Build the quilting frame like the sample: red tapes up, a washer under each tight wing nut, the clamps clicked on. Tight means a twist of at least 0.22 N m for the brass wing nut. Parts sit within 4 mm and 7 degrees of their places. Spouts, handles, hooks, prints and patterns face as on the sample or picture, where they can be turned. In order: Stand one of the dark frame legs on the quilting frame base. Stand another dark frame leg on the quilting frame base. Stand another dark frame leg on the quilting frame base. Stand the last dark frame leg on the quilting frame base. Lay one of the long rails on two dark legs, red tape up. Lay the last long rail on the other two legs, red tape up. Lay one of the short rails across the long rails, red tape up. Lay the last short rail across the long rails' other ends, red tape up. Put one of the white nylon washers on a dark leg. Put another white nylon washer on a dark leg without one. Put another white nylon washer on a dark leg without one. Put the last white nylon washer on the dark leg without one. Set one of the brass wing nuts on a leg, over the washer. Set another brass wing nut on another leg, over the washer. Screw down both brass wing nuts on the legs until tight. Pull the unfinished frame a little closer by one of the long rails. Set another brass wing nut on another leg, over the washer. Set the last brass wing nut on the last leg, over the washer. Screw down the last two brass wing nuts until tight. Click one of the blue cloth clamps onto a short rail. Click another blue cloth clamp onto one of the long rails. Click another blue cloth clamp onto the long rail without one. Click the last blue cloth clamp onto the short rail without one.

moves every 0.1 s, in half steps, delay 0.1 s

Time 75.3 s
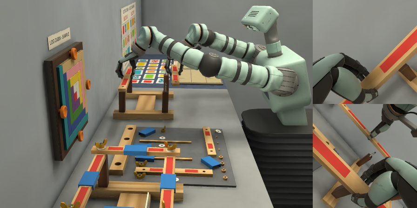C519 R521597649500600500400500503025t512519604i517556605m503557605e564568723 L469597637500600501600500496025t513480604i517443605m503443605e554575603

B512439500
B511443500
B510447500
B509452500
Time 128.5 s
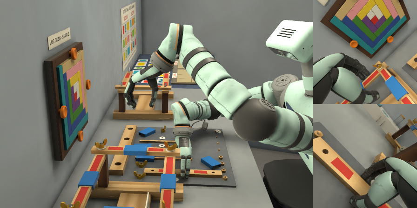C519 R526648515500600500492500400038t513514604i517565605m503565605e559623600 L493577485500600500600500495034t513484604i517437605m504437605e555566429

Ri500496500m500495500
Rt500504500i500496500m500495500
Rt500504500i500495500m500495500
Rt500499500i500497500m500498500
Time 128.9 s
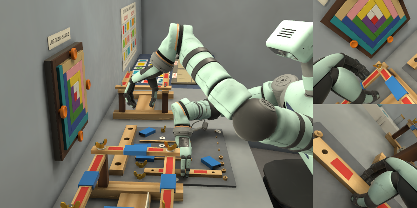C519 R526648515500600500492500400029t513518604i517560605m503559605e559623600 L493577485500600500600500495034t513484604i517437605m504437605e555566429

Rt500506499i500497499m500499499
Rt501513497i500494498m500497498
R503494500t501519495i500491497m500496498
R503476500
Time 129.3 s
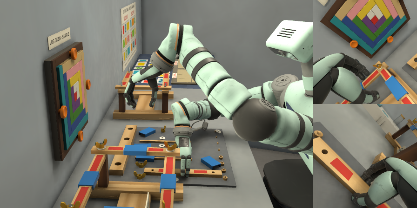C519 R526647515500600500492500400026t513520604i517558605m503558605e559623600 L493577485500600500600500495034t513484604i517437605m504437605e555566429

R501452502i500489497m500494498
R498428507
R496410514
R490408528500498500500
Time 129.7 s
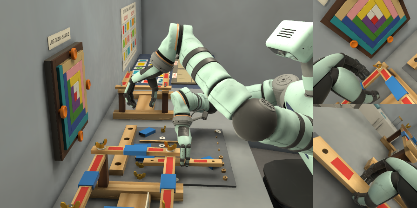C519 R525633516500600500492500400025t513520604i518558605m503558605e556613601 L493577485500600500600500495034t513484604i517437605m504437605e555566429

R481414543
R472426559
R467440571
R463452580
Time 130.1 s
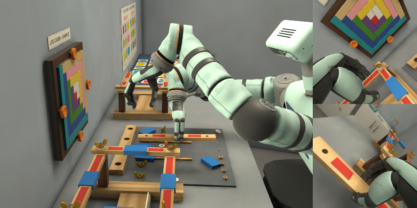C519 R519617529500600500493500400025t513520604i518558605m503558605e556603606 L493577485500600500600500495034t513484604i517437605m504437605e555566429

R460460585
R460464585
R462464584
R462464584
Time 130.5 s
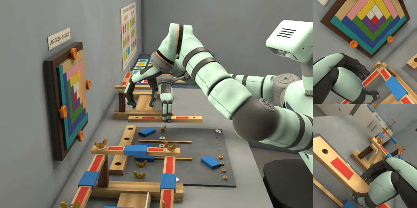C519 R510609547500600500493500400025t513520604i518558605m503558605e559597613 L493577485500600500600500495034t513484604i517437605m504437605e555566429

R460464585
R460466585
R460466582502498499500
R465468576
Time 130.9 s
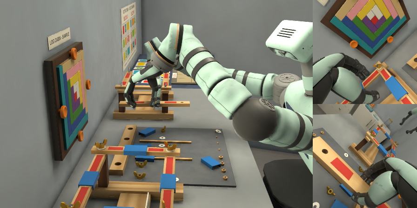C519 R500602567501600499494499400025t513520604i518558605m503558605e559590613 L493577485500600500600500495034t513484604i517437605m504437605e556566429

R468470567501500502500
R475476554
R483482539
R493488519
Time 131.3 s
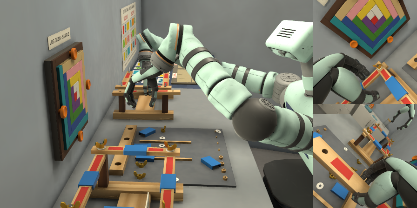C519 R494597579501600499494499400025t513520604i518558605m503558605e558582609 L493577485500600500600500495034t513484604i517437605m504437605e556566429

hold
hold
R504498499t502517495
hold
R506498498
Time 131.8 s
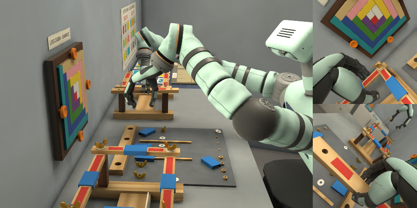C519 R493597580501600500494500400025t513520604i518558605m503558605e558582608 L493577485500600500600500495034t513484604i517437605m504437605e556566429

hold
R506498498
hold
hold
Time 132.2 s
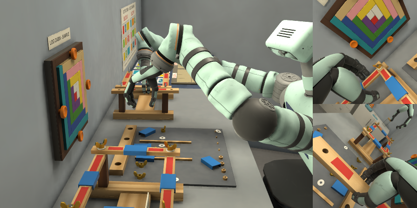C519 R493597580501600500494500400025t513521604i518558605m503558605e558582608 L493577485500600500600500495034t513484604i517437605m504437605e556566429

hold
B500496500
B501489500
B502482500
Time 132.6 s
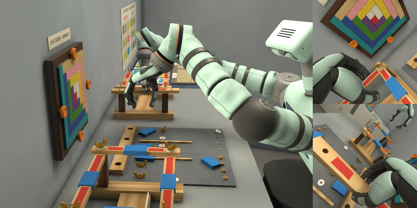C519 R493597580501600500494500400025t513521604i518558605m503558605e558582611 L493577486500600501600500495034t513484604i517437605m504437605e556566431

B502475500
B502467500
B503460500
B504455500
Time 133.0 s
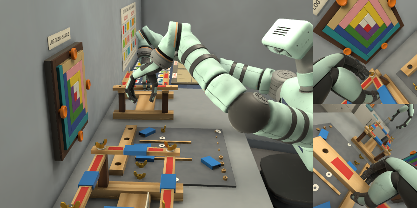C519 R493597595501600500494500400025t513521604i518558605m503558605e558582625 L493577501500600501600500495034t513484604i517437605m504437605e555566445

B504450501
B504444501
B504440500
B505437500
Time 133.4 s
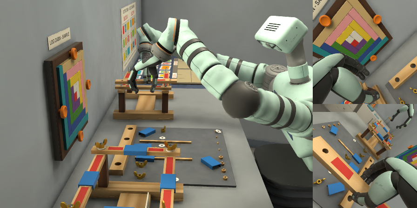C519 R493597620501600500494500400025t513521604i518558605m503558605e558582649 L493577525500600501600500495034t513484604i517437605m504437605e556566469

B505434500
B505432500
B505431500
B506431500
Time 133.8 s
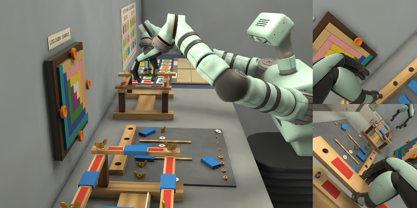C519 R493597650501600500494500400025t513521604i518558605m503558605e558582679 L493577556500600500600500495034t513484604i517437605m504437605e556566500

B506431500
B505433500
B505435500
B505438500
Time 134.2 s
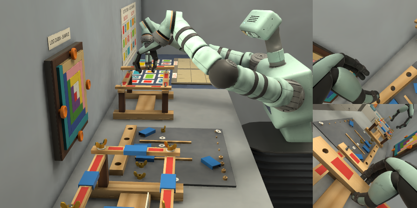C519 R493597681501600500494500400025t513521604i518558605m503558605e558582710 L493577587500600500600500495034t513484604i517437605m504437605e556566530

B504442500
B504447501
B504452501
B503457500
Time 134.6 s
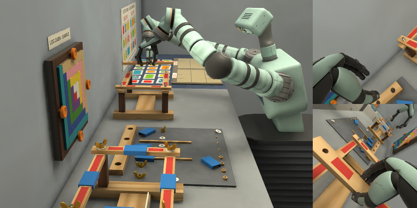C519 R493597705501600499494500400025t513521604i518558605m503558605e557582734 L493577611500600500600500495034t513484604i517437605m504437605e556566554

B503463500
B502470500
B502477500
B501485500
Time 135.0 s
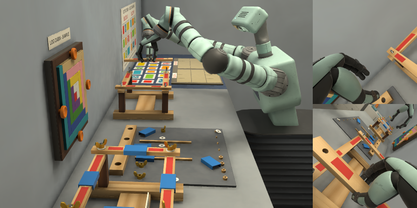C519 R493597720501600499494499400025t513521604i518558605m503558605e557582748 L493577625500600500600500495034t513484604i517437605m504437605e556566568

B501492500
hold
hold
hold
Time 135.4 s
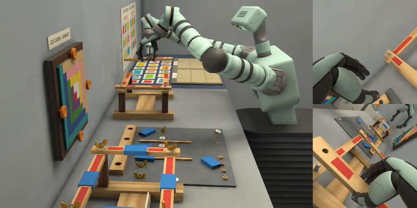C519 R493597721501600500494500400025t513521604i518558605m503558605e557582750 L493577626500600500600500495034t513484604i517437605m504437605e556566570

hold
hold
R503514500500500503500
R500530497501498504500
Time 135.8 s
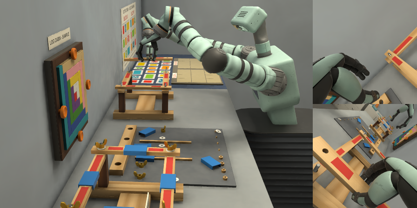C519 R493598721500600500494500400025t513521604i518558605m503558605e557583751 L493577626500600500600500495034t513484604i517437605m504437605e555566570

R499520498
R502504499
hold
hold
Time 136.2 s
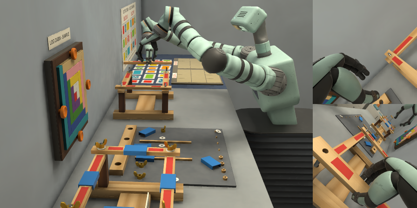C519 R492602721499600500495500400025t513521604i518558605m503558605e557586752 L493577626500600500600500495034t513484604i517437605m504437605e555566570

hold
hold
R503510497498500501500
R503522497
R504518499
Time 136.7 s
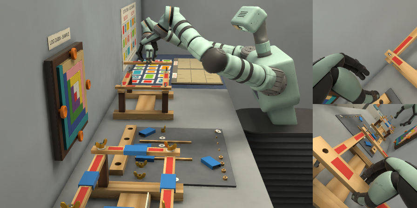C519 R492603720498600500495500400025t513521604i518558605m503558605e558588753 L493577626500600500600500495034t513484604i517437605m504437605e555566570

R506510500
R503506500
R503508500
R504504499
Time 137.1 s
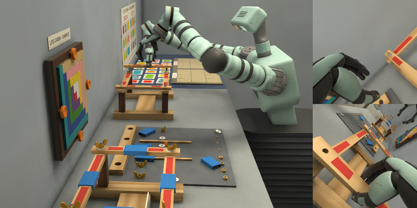C519 R492607720498600500495500400025t513521604i518558605m503558605e558590754 L493577626500600500600500495034t513484604i517437605m504437605e555566570

hold
R504496499
hold
hold
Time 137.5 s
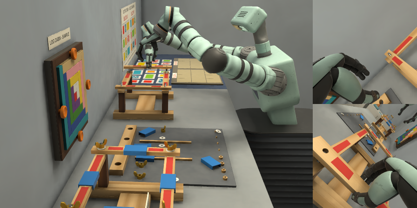C519 R492607720498600500495499400025t513521604i518558605m503558605e558590754 L493577626500600500600500495034t513484604i517437605m504437605e555566570

hold
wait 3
R503508500
R502520499
R502524499
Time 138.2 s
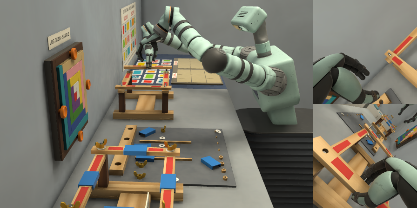C519 R492609720498600500495499400025t513521604i518558605m503558605e558592754 L493577626500600500600500495034t513484604i517437605m504437605e555566570

R503522500
R503510500
hold
R504498499
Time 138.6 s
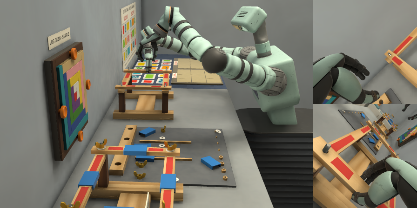C519 R492613720498600499495499400025t513521604i518558605m503558605e558594755 L493577626500600500600500495034t513484604i517437605m504437605e555566570

hold
Rt501512497i499491498m501495499
Rt500504500i500497500m500498500
Rt500499500i500501500m500501500
Rt500499500i500501500
Rt500499500i500502500m500502500
Rt500498500i500502500m500503500
Ri500503500
Ri500502500
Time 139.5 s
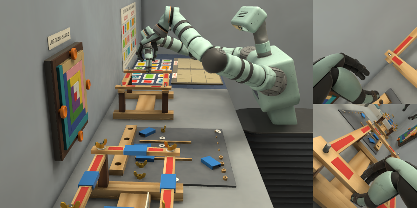C519 R492613720498600500495499400031t513518604i518560605m503561605e558594755 L493577626500600500600500495034t513484604i517437605m504437605e555566570

Rt500499500
Rt500499500i500501500
R503492500m500501500
R503474500
R504454499
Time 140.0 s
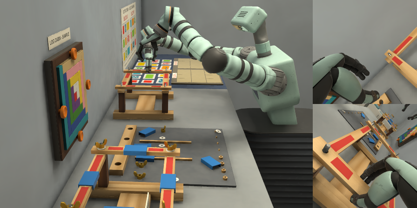C519 R491611720498600500495499400034t513516604i518563605m503563605e558593754 L493577626500600500600500495034t513484604i517437605m504437605e555566570

R504448499
R504456499
R504474499
R504490499
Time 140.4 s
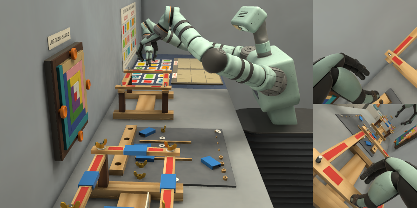C519 R492603720498600500495499400034t513516604i518563605m503563605e557587752 L493577626500600500600500495034t513484604i517437605m504437605e555566570

hold
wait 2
Lt500503501i500496501m500503499
Lt500511501i499488501m500514490
Lt500520500i497479500m501525473
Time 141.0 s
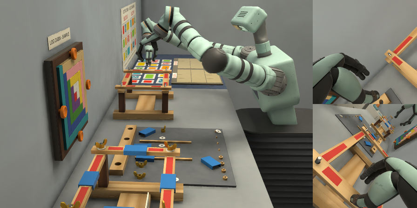C519 R492603720498600500495499400034t513516604i518563605m503563605e557587752 L493577626500600500600500495036t513486605i517435606m504439605e555566570

Lt500522498i496479497m501522464
Lt500517498i496485497m501513468
Lt500510498i498494498m501504484
Lm500502494
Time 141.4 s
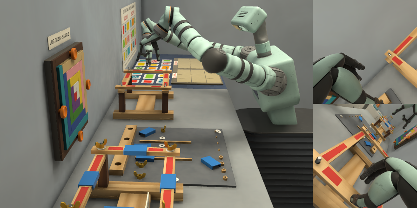C519 R492603720498600500495499400034t513516604i518563605m503563605e557587752 L493577626500600500600500495057t513508604i513413605m505463567e555566570

Lm500500497
hold
Rt500497501i500504501m500496499
Rt499489501i498513501m500484489
Rt499480500i496521500m501477475
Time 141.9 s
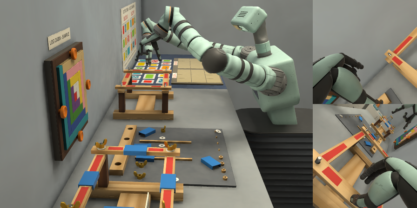C519 R492603720498600500495499400036t513515605i518565606m503561605e557587752 L493577626500600500600500495060t513511603i513411604m505464563e555566570

Rt500477499i495522498m502478462
Rt501482498m502488471
hold
Rm500498494
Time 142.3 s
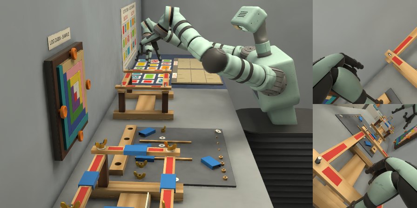C519 R492603720498600500495499400058t513492604i513587604m505537568e557587752 L493577626500600500600500495060t513511603i513411604m505464563e555566570

Rm500500496
hold
Rt499504501i500499500 Lt500496501i500501500
R513496481500506500500t500509500i500494500 L500502494t500491500i500506502
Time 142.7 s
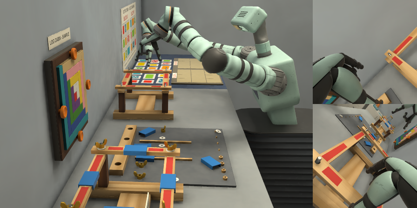C519 R492603720498600500495499400060t513490603i513587604m505537563e557587752 L493577626500600500600500495060t513511603i513411604m505464563e555566570

R526494454500514500500t500513496i500488493 L497506487500502500500t500487495i500511496
R536492429500520500500t500514489i500489491 L494510481500504500500t500486489i500515490
R543490412500526500500t500512487i500489486 L493514477500506500500t500488487i500512487
R546490404499528498500t500510490i501491491 L492518473500506500500t500489490i500509489
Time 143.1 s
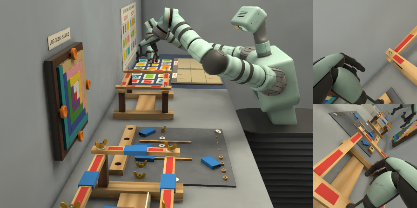C519 R497602709498600501483500401038t513505598i513573598m505537563e560590757 L491579623500600500600500493037t513495598i513427599m505464563e556569568

R547490401497528500500t500508495i500493496 L489522469500506500500t500492496i500507496
R547490401497530500500t499502499i500499500m500500499 L488524468500508500500t500498499i500502500m500500499
R548492403499530498500t500504499i500497499 L488522465501508502500t501497499i500501499m501500500
R548490403499528498500i500497498 L488522465498508501500i500502499
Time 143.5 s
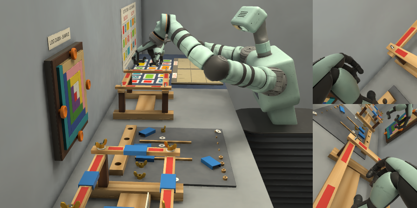C519 R507600687499600501461500408026t513513591i513566592m505537562e559589755 L488585617500600500599500487026t513487591i513433593m505464562e557574563

R547490401497528500500t500500499i500499499 L487522466500508500500t500496499i501506498m500500499
R546490404497530500500t500499500i500499500 L488522468500506500500t500498500i500503500m499500500
R546490404499530498500t500503499i500496499m500500499 L489522472500506500500i501503499
R546490404499528498500t500508499i501491498m500500497 L490518474500506500500t500503500i500500501m500500501
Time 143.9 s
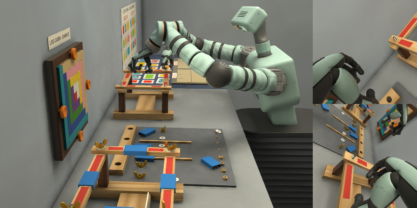C519 R517599665499600501442500419024t513514591i513564591m505537562e556581745 L485591609500600500598500482021t513484590i514437591m505464562e558578559

R548490406497528500500t500502500i500499500m500500501 L492516475498506501500t500502500i500502500
R546490410498528501500t501499500 L493514480t500497499i500505499m500500498
R543490418498526501500m500500502 L496510483500504500500t500491498i501509497m500500497
R534492433497520500500 L497508487500504500500t500499500i500498500m500499500
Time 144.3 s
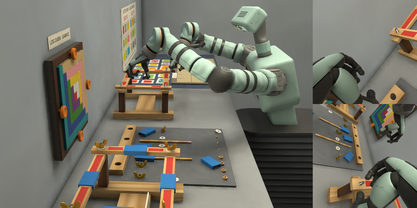C519 R527598644499600501426500433020t513517590i514561591m505537562e554570729 L483595603500600500598500478019t513484590i514440591m505464562e559581557

R528492449499516498500 L496508490500504500500m500500501
R516494473500510500500 L498504494m500500502
R506496492
hold
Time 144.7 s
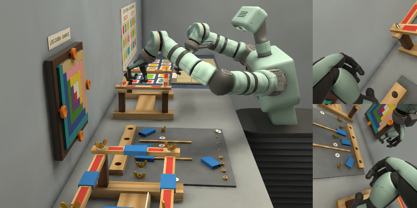C519 R531597634500600501419500441021t514516590i514562591m505537562e555566721 L481597601500600500597500476020t513484590i514438591m505463562e560582556

hold
hold
hold
hold
hold
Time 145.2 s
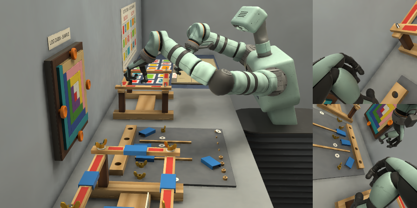C519 R531597634500600500419500441021t514516590i514562591m505537562e555566721 L481597601500600500597500476021t513484590i514437591m505464562e560582556

R501496504
hold
hold
hold
B497504500
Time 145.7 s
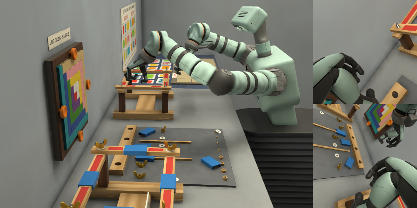C519 R531597634500600500419500441021t514516590i514562591m505537562e555566721 L481597601500600500597500476021t513484590i514437591m505464562e560582556

B489513500
B479524500
B471534500
B466540500
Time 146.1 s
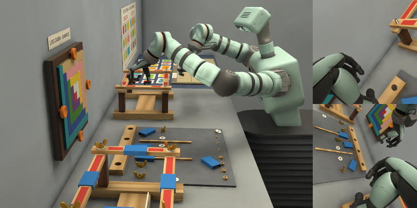C519 R538597625500600500419500441021t514516590i514562591m505537562e563566711 L489597592500600500597499476021t513484590i514437591m505463562e568582545

B463542500
B465540500
B469536499
B476528499
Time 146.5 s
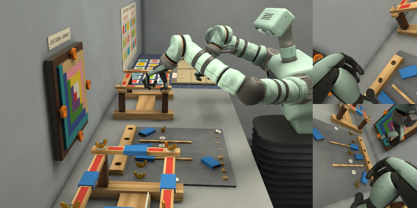C519 R553596604499600501419500441021t514516590i514562591m505537562e577567693 L504597571500600501597500476021t513484590i514437591m505463562e581582527

B485518500
hold
hold
hold
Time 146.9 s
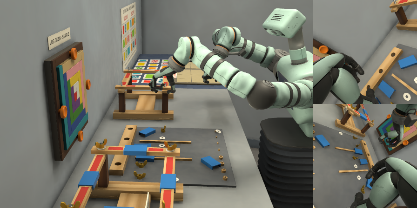C519 R556597600500600500419500441021t514516590i514562591m505537562e580567688 L506597567500600500597500476021t513484590i514437591m505463562e584582523

hold
hold
hold
hold
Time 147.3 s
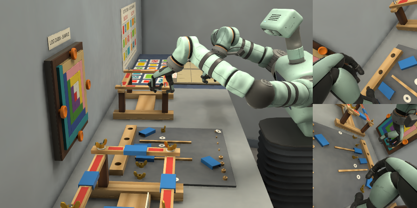C519 R557597600500600500419500441021t514516590i514562591m505537562e580566687 L507597567500600500597500476021t513484590i514437591m505463562e585582522

hold
hold
hold
R516522500 L504522502
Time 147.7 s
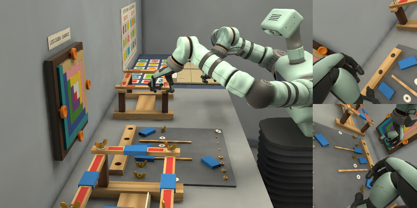C519 R556597601500600500419500441021t514516590i514562591m505537562e580566688 L506597567500600500597500476021t513484590i514437591m505463562e585582522

R530550501 L504552505
R534572502 L502574506
R534586502 L501588507
R530594501 L502596506
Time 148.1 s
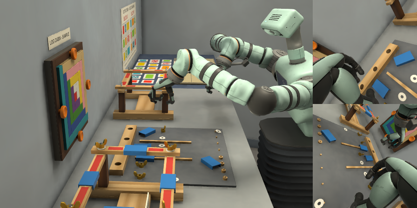C519 R562613600499600500419500441021t514516590i514562591m505537562e578573689 L506613568500600500597500476021t513484590i514437591m505463562e586590519

R525594502 L504594505
R518590503 L503586503
R511582501 L503576503
R506566500 L503562503
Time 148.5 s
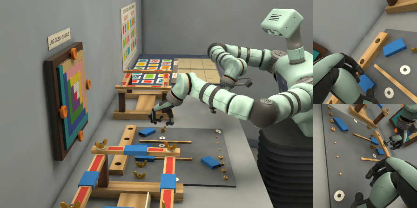C519 R566633600500600500419500441021t514516590i514562591m505537562e576584688 L506633569500600500597500476021t513484590i514437591m505463562e587599517

R504546502 L503546503
R504524502 L504522502
hold
hold
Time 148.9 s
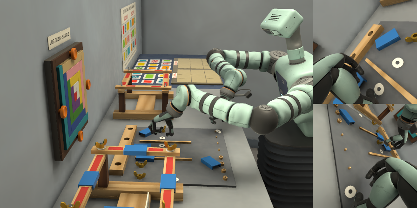C519 R566640600500600500419500441021t514516590i514562591m505537562e575589688 L506640569500600500597500476021t513484590i514437591m505463562e588602517

L501496502
R500500503 L501500502
R500522503 L502522499
R501544502 L500544497500498503500
